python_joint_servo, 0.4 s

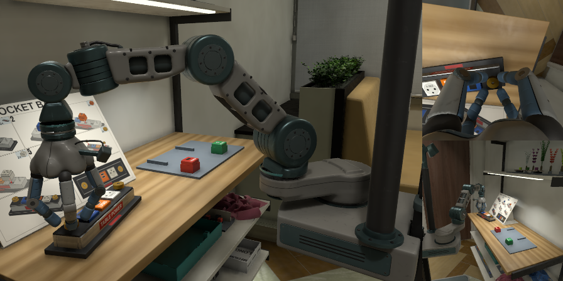R joints -51 -5 38 65 1 77 -6, 437 520 74, 0 0 -100, 49 87 0, 34, tips 0 -27 157, 27 0 157, 0 26 157, -26 0 157. Torso joints 516. Base. Camera -159 871 392, 56 -78 -26, -82 -58 -2
arm.servo_j([-0.885, -0.083, 0.660, 1.130, 0.013, 1.350, -0.098])
arm.gripper.move(0.034)
arm.move_thumb(0.000, -0.027, 0.157)
arm.move_index(0.027, 0.000, 0.157)
arm.move_middle(0.000, 0.026, 0.157)
arm.move_ring(-0.026, 0.000, 0.157)
torso.move(0.516)
base.move(0.000, 0.000, 0.000)

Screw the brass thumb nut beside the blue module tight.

arm.servo_j([-0.763, -0.243, 0.672, 1.111, -0.001, 1.354, -1.003])
arm.move_ring(-0.027, 0.000, 0.158)
